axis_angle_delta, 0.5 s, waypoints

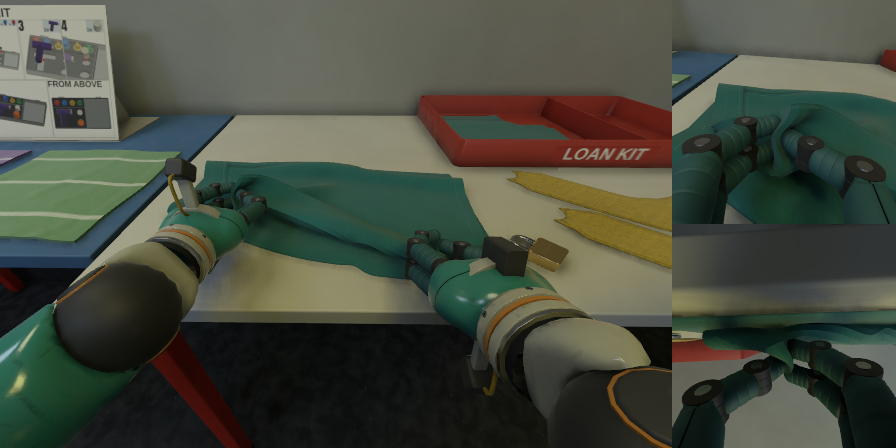R 430 -122 838, 92 -1 -38, 1 100 0, 0, tips 0 -6 142, 12 8 145, -12 7 144. L 536 143 841, 98 -2 -19, -2 -100 2, 0, tips 0 5 141, 12 -10 145, -12 -10 145. Base. Head 0 38. Camera 194 0 1056, 79 0 -62, 0 -100 0

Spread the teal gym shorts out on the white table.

right position: -0.4 0.0 -0.3; rotation: 0.03 -1.00 -0.04 0.6; thumb: 0.0 2.3 -1.5; index: 0.0 -2.1 -1.1; middle: 0.0 -1.9 -1.0
left position: -0.3 0.0 -0.2; rotation: 0.07 -1.00 0.02 0.5; thumb: 0.0 -2.3 -1.4; index: 0.0 2.2 -1.1; middle: 0.0 2.2 -1.1
base: 0.0 0.0 0.0
